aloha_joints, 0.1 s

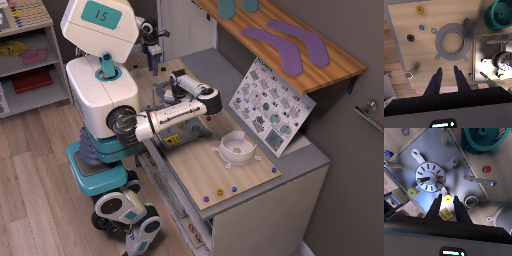R joints 100 11 -107 105 -84 73 -136, 370 5 863, 0 0 -100, 73 -69 0, 37. L joints 122 71 -118 119 -80 88 -132, 380 330 946, 0 0 -100, 6 -100 0, 37. Torso joints 333. Base. Camera -227 -1247 2142, 34 64 -69, 89 -46 0
[2.135, 1.243, -2.056, 2.078, -1.395, 1.530, -2.297, 0.29, 1.748, 0.201, -1.866, 1.828, -1.464, 1.276, -2.371, 0.29, 0.333, 0.000, 0.000, 0.000]

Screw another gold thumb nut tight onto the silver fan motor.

[2.135, 1.243, -2.056, 2.078, -1.395, 1.530, -2.297, 0.29, 1.747, 0.202, -1.866, 1.827, -1.464, 1.276, -2.377, 0.29, 0.333, 0.000, 0.000, 0.000]
